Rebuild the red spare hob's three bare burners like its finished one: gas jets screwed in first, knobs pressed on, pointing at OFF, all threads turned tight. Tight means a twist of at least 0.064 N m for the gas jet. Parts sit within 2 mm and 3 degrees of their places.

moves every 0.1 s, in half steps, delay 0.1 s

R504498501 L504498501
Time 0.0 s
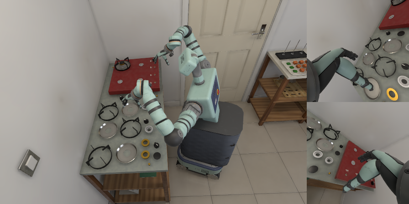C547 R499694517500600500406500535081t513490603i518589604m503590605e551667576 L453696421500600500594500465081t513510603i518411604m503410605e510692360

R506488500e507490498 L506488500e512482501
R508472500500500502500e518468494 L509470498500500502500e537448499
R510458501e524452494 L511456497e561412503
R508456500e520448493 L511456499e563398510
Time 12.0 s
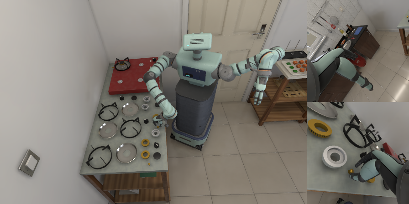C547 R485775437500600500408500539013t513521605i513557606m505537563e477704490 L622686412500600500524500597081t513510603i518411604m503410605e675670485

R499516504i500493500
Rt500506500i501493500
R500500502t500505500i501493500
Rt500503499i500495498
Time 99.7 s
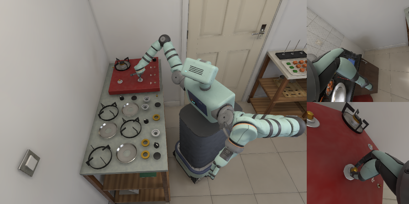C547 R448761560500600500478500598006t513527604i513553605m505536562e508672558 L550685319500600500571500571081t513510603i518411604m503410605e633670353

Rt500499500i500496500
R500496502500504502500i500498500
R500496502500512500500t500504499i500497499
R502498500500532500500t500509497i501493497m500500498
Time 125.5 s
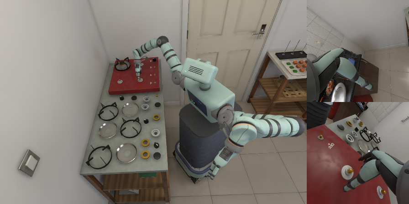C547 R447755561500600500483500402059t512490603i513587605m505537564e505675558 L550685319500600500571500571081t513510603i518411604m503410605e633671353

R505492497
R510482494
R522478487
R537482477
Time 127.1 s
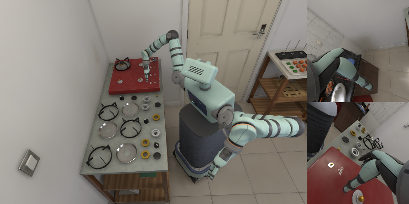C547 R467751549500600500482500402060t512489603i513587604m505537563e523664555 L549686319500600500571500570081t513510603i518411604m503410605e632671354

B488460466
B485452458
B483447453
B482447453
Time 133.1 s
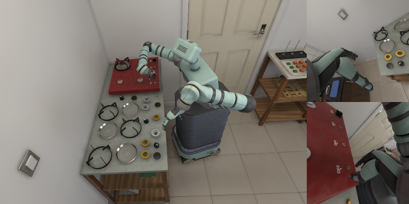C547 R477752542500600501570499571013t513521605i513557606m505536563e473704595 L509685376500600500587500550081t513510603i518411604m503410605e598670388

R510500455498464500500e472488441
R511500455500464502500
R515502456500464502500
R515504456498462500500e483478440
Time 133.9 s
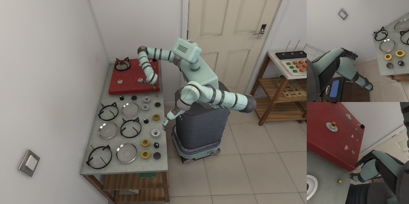C547 R483756522500600500521500598013t513521605i513557606m505536563e463698568 L509686376500600500587500550081t513510603i518411604m503410605e598670388

R508536484500466500500
R504536491498468500500
R503530497498472500500
R502524500498478501500
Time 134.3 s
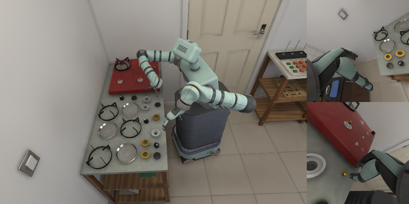C547 R484764519501600501495499600013t513521605i513557606m505536563e462699559 L509686376500600500587500550081t513510603i518411604m503410605e598670388

R501522502498488501500
R501518502500496500500
R501508502
hold
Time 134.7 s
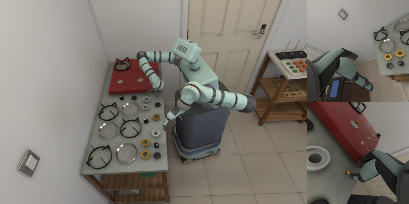C547 R484769518500600500486500599013t513521605i513557606m505536563e462702557 L509686376500600500587500550081t513510603i518411604m503410605e598670388

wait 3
R501498504
hold
hold
R501498502
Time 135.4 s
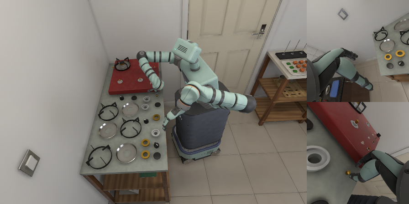C547 R484769519500600500487500599013t513521605i513557606m505536563e462702557 L509686376500600500587500550081t513510603i518411604m503410605e598670388

hold
hold
R501498502
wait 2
R503510503500502500500
R503522503500504500500
R501528504498504500500
R501530504t500504500i500497500
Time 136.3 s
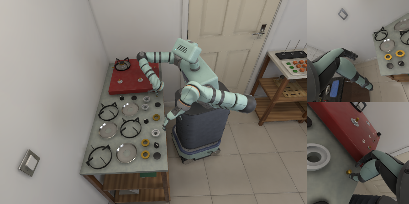C547 R484772519500600501488500599013t513521605i513557606m505536563e461704557 L509686376500600500587500550081t513510603i518411604m503410605e598670388

R501526502500502502500t500506500i500495500
R501518502i500494500
R501508502t500505500i500494500
Rt500505500i500494500
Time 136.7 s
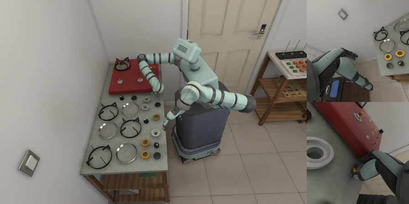C547 R484778519500600500490500599007t513525605i513553606m505536563e461709556 L509686376500600500587500550081t513510603i518411604m503410605e598670388

Rt500505500i501494500
Rt500503499i501495498m500500499
Rt501507497i502492496m500500498
Rt501511496i502489495m500500497
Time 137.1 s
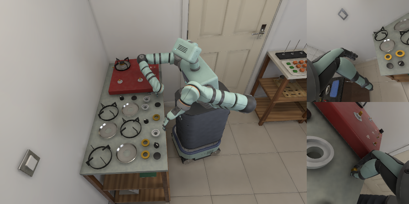C547 R484778519500600500490500599003t513527605i513550606m505537563e461709556 L509686376500600500587500550081t513510603i518411604m503410605e598670388

Rt501512496
Ri501490497m500500497
hold
Rm500500497
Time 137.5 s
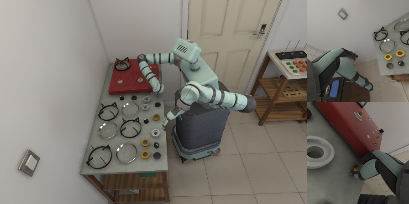C547 R484779519500600500490500599002t513528604i514549605m505537559e461709556 L509686376500600500587500550081t513510603i518411604m503410605e598670388

R501494502
R502484500
R502470500t501510497m500500498
R499452504
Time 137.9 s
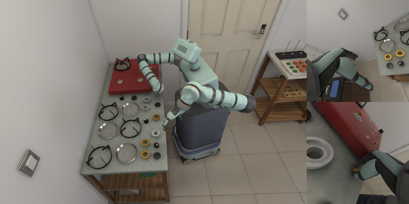C547 R484777519500600500490500599002t513528604i513549605m505537557e461708556 L509686376500600500587500550081t513510603i518411604m503410605e598670388

R496438507500498500500e504458517
R486424515m500500498e511442530
R473416526500498500500e518430544
R453426539500498500500
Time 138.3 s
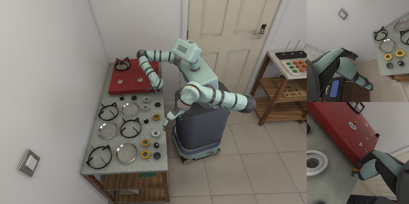C547 R483764521500600500489500599002t513528604i513549605m505537555e462698561 L509686376500600500587500550081t513510603i518411604m503410605e598670388

R436448556m500501499
R425468567500498500500
R423486575500496500500
R428494580502496500500
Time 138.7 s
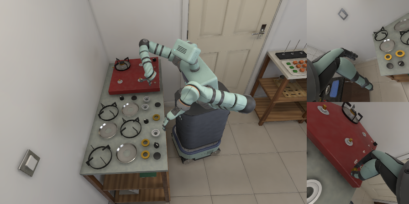C547 R469753531501600499487501599003t513528604i513549605m505538553e469685577 L509686376500600500587500550081t513510603i518411604m503410605e598671388

R436496589501496502500
R444498595501494502500
R454498600501492502500
R463496604501490502500
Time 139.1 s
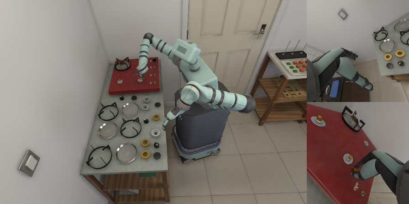C547 R454752550501600499484501599003t513528604i513549605m505538553e478682593 L509686376500600500587500550081t513510603i518411604m503410605e598671388

R471496606501490502500
R476498609502488500500
R482498611502484500500
R490496611501480502500
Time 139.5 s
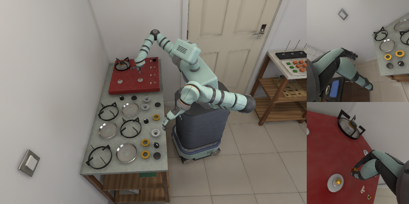C547 R447751573501600499476501597003t513528604i513549605m505538553e492685609 L509685376500600500587500550081t513510603i518411604m503410605e598671388

R496496611501478502500
R501496610504476501500e585530549
R505496609504472501500
R509496601502470500500
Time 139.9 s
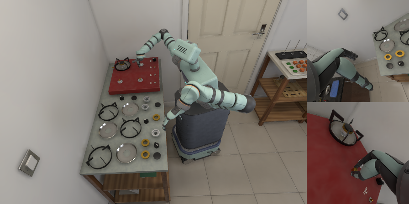C547 R445751597501600499460501592003t513528604i513549605m505538553e511692623 L509685376500600500587500550081t513510603i518411604m503410605e598671388

R511498592502470500500
R510504575501474502500
R509510554501480502500
R507514531502488500500e522500502
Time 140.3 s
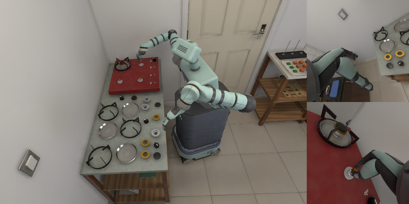C547 R446751617500600499441501581003t513528604i513549605m505538553e529699629 L509685376500600500587500550081t513510603i518411604m503410605e598671388

R504516509500494500500e504492499
R502510500
hold
hold
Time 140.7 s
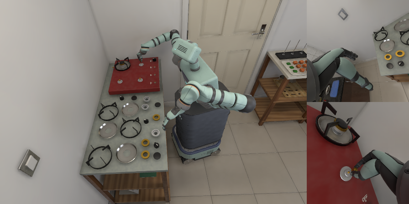C547 R447754621500600499436501577003t513528604i513549605m505538553e532699629 L509685376500600500587500550081t513510603i518411604m503410605e598671388

hold
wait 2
R501496496
hold
hold
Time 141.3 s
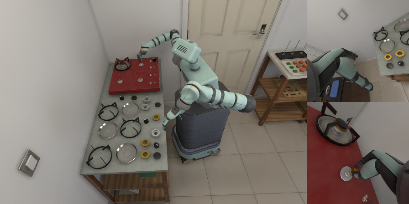C547 R447754620500600499437501577003t513528604i513549605m505538553e532699629 L509685376500600500587500550081t513510603i518411604m503410605e598671388

hold
R502496500502480500500
R502496500502460500500
R504498501500440500500
R504498501498428500500e539502500
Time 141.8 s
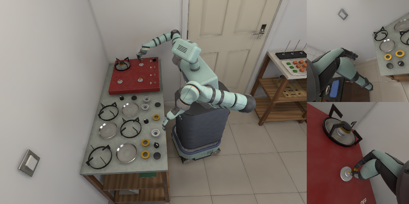C547 R447754620500600500426500567003t513528604i513549605m505538553e535700629 L509685376500600500587500550081t513510603i518411604m503410605e598671388

R502496500500434502500e528486497
R502496500500450502500e516480496
R502496500500474502500
hold
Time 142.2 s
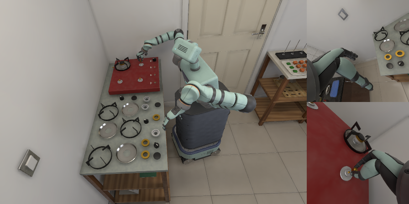C547 R447755620500600500403500525003t513528604i513549605m505538553e541698629 L509685376500600500587500550081t513510603i518411604m503410605e598671388

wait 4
R502498499
hold
hold
hold
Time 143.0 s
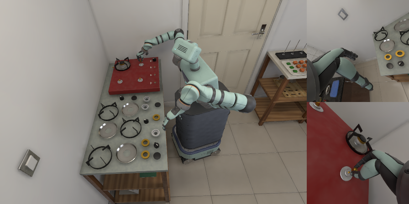C547 R447755620500600500403500522003t513528604i513549605m505538553e542698629 L509685376500600500587500550081t513510603i518411604m503410605e598671388

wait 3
R502510500
R501522502e490490499
R501522502e488484497
R502518500
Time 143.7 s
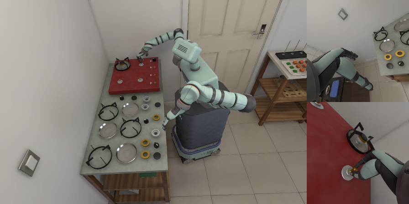C547 R447758621500600500403500522003t513528604i513549605m505538553e541697629 L509685376500600500587500550081t513510603i518411604m503410605e598670388

R502510499
hold
hold
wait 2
R502498500499522498500t502511497i502488496
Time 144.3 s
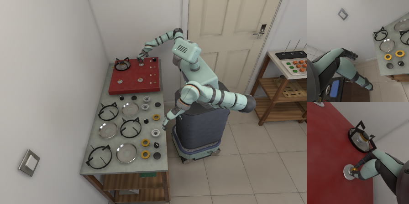C547 R447760621499600500403499522003t513528604i513549605m505538553e540696628 L509685376500600500587500550081t513510603i518411604m503410605e598671388

R502498500499550498500t502512496
R504498501500574500500
R502498499500592500500e443492498
R502498500500600500500
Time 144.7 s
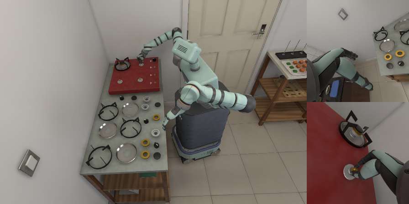C547 R447760621501600499416501554002t513529604i513549606m505538553e536694628 L509685376500600500587500550081t513510603i518411604m503410605e598671388

R502498500502602500500
R502500499502602499500
R502500499500602498500
R502498499500602500500
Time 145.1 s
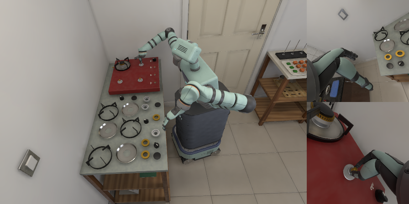C547 R447760621500600499477501597003t513528604i513549606m505538553e519692626 L509686376500600500587500550081t513510603i518411604m503410605e598671388

R502498499500602500500
R502498499500602498500
R502498499500600498500e438504469
R502500499500600500500
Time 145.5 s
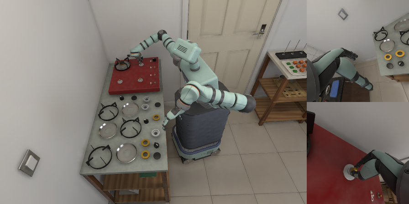C547 R448760620499600500553501585003t513528604i513549606m505538553e503694620 L509685376500600500587500550081t513510603i518411604m503410605e598671388

R502498500500600500500
R502498500500600500500
R502498500500600500500
R502498500500600500500
